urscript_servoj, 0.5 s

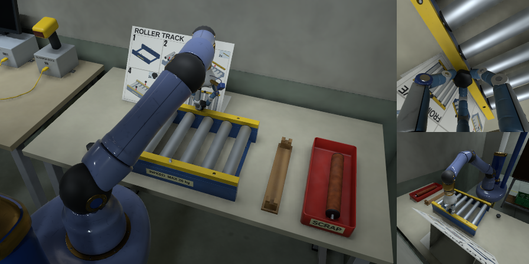R joints 33 54 51 68 -41 75 -107, 629 -76 114, 0 0 -100, -53 85 0, 28, tips 0 -22 146, 19 12 146, -18 11 145. Torso joints 537. Base. Camera -332 -387 841, 72 24 -65, 33 -94 2
servoj([0.5845, 0.9506, 0.8859, 1.1938, -0.7085, 1.3068, -1.8738])
rq_move(204)
set_thumb([0.000, -0.022, 0.146])
set_index([0.019, 0.012, 0.146])
set_middle([-0.018, 0.011, 0.145])
set_torso([0.537])
set_base([0.000, 0.000, 0.0000])

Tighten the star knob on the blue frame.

servoj([0.4900, 0.8765, 0.6720, 1.1925, -0.5268, 1.2499, -0.8303])
rq_move(231)
set_thumb([0.000, 0.008, 0.128])
set_index([-0.016, -0.010, 0.117])
set_middle([0.017, -0.010, 0.118])
set_base([0.000, 0.000, -0.0003])
